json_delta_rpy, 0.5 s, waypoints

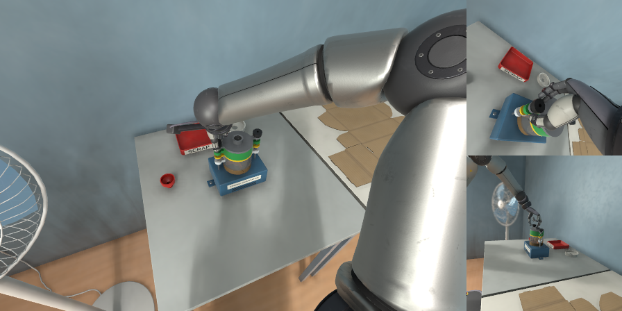R 526 -151 175, 0 0 -100, 90 -43 0, 33, tips 12 16 104, 20 62 105, 6 62 105, -8 34 55. Base. Head -22 48. Camera 123 -31 581, 62 -26 -74, -38 -92 0

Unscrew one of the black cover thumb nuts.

{"arm": {"position": {"x": 0.9, "y": 0.3, "z": -0.4}, "rotation": {"roll": 0.1, "pitch": -0.1, "yaw": -73.5}, "grip": 0.42, "thumb": {"thumb_x": 0.1, "thumb_y": 0.1, "thumb_z": 0.0}, "index": {"index_x": 0.0, "index_y": -0.4, "index_z": 0.0}, "middle": {"middle_x": 0.0, "middle_y": 0.4, "middle_z": 0.0}, "ring": {"ring_x": 0.0, "ring_y": 0.0, "ring_z": -0.2}}, "base": {"forward": 0.0, "left": -0.1, "turn_left": 0.0}, "head": {"pan": 0.1, "tilt": 0.0}}
